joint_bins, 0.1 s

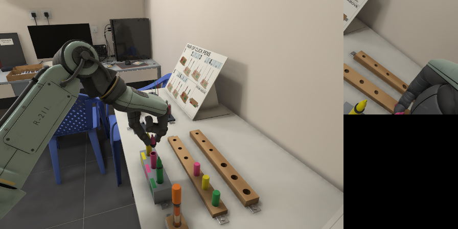R joints -69 8 115 -28 -91 37, 345 447 141, 7 4 -100, 92 39 8, 0, tips 19 42 148, 22 68 150, 8 54 76, -13 51 67. Torso joints 685. Camera 435 -18 450, -7 89 -45, 100 7 -2

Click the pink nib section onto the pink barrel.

128 127 127 128 130 129 0 128 128 128 128 128 128 128 128 128 128 128 128 128
